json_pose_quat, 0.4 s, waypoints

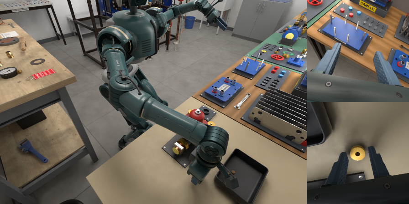R 551 -501 805, 1 0 -100, -35 -94 0, 38. L 464 381 1047, 84 0 -55, 0 -100 -1, 60. Base. Camera 503 -777 1354, -31 67 -67, 90 43 1
{"right": {"position": [0.551, -0.501, 0.805], "rotation": [0.001, -0.984, 0.176, -0.004], "gripper": 0.038}, "left": {"position": [0.464, 0.381, 1.047], "rotation": [0.003, -0.880, 0.001, -0.475], "gripper": 0.060}, "base": [0.000, 0.000, 0.000]}

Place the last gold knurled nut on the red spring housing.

{"right": {"position": [0.551, -0.501, 0.801], "rotation": [0.003, -0.984, 0.176, -0.006]}, "left": {"position": [0.465, 0.381, 1.047], "rotation": [0.002, -0.877, 0.000, -0.480]}}
